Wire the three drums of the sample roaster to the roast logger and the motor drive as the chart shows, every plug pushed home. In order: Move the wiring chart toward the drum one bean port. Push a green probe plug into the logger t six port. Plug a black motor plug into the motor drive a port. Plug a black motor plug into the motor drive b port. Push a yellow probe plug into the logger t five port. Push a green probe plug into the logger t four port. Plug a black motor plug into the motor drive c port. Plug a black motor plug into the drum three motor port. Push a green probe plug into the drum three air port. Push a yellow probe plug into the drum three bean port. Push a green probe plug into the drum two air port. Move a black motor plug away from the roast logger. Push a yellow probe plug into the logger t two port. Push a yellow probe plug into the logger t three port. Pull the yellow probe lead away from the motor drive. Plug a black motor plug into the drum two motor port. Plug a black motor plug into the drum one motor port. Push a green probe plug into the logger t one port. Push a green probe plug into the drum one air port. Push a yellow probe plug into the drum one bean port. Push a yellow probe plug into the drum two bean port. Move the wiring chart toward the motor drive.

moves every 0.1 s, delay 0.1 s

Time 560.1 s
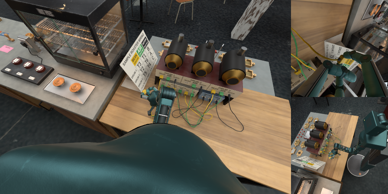C561 R506664347452556568467417546031t500530606i518510651m482510651e510642258 E519560

R542497502501521500500
R542498501500521500500
R542500500499521500500
R542501499499522499500
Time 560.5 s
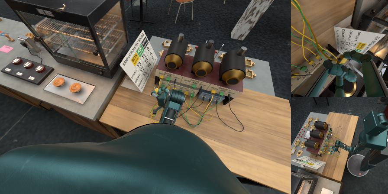C561 R525663348474556579483417553031t500530606i518510651m482510651e512643257 E519560

R541503499498522499500
R541504499497522499500
R542504500496521500500
R542505501495521500500
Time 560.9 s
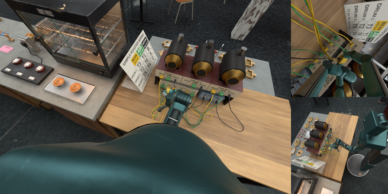C561 R543664348500559581500419559031t500530606i518510651m482510651e514642258 E519560

R541507503494520500500
R540510505493519501500
R538512507491517502500
R529512512490513502500
